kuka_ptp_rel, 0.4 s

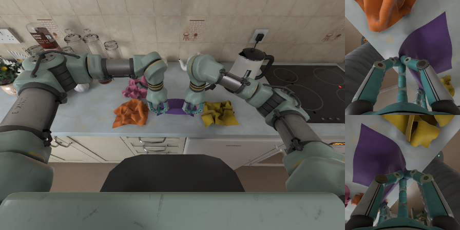R joints 66 25 -67 105 122 -135 -55, 470 -95 995, 0 0 -100, -100 2 0, 1, tips 0 -4 146, 7 8 146, -9 6 143. L joints 87 23 -96 102 -126 101 47, 474 65 995, 0 0 -100, 100 -2 0, 0, tips 0 3 146, 0 -10 144, -10 -7 144. Torso joints 465. Base. Head 0 55. Camera 100 0 1490, 57 0 -82, 0 -100 0

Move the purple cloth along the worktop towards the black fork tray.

R: PTP_REL {A1 5.93, A2 0.20, A3 -0.75, A4 -0.07, A5 6.85, A6 -1.45, A7 2.70}
R: GRIP(39.7)
L: PTP_REL {A1 4.30, A2 0.04, A3 1.51, A4 -0.14, A5 3.10, A6 3.14, A7 -2.02}
L: GRIP(44.4)
